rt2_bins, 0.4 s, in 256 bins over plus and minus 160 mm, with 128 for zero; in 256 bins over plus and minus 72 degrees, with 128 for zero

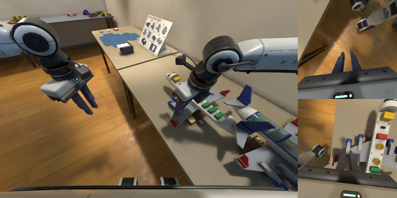R 403 -131 118, 15 9 -98, 51 -86 0, 13. L 387 234 143, 0 0 -100, -97 25 0, 23. Base. Head 0 49. Camera 148 0 474, 66 0 -75, 0 -100 0

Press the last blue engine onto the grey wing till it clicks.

0 128 128 122 128 128 128 255 128 128 128 128 128 128 209 128 128 128 128 128
